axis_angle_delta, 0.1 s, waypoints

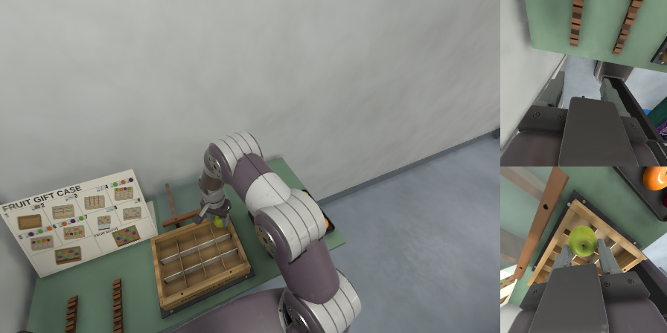R 470 -99 130, 0 0 -100, -69 -72 0, 51. L 243 408 169, -1 0 -100, 0 -100 0, 70. Base. Camera 16 -30 886, 63 -28 -72, -40 -92 0

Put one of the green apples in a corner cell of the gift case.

right position: 0.0 0.7 0.0; rotation: 0.44 0.29 -0.85 1.1; gripper: 4.7
left position: 0.0 -0.1 0.1; rotation: 0.39 -0.64 -0.66 0.3
base: 0.0 0.0 0.0
